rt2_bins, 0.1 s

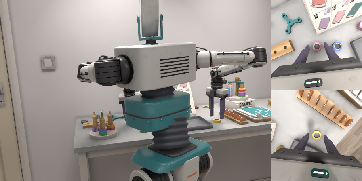R 119 -556 40, 0 1 -100, -100 10 0, 66. L 465 -183 44, 25 -24 -94, -68 -73 0, 66. Base. Camera -773 776 509, 76 -62 -19, -63 -77 -5

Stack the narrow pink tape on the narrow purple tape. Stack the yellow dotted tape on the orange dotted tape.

0 128 128 122 128 128 128 124 128 128 121 128 128 128 124 128 128 128
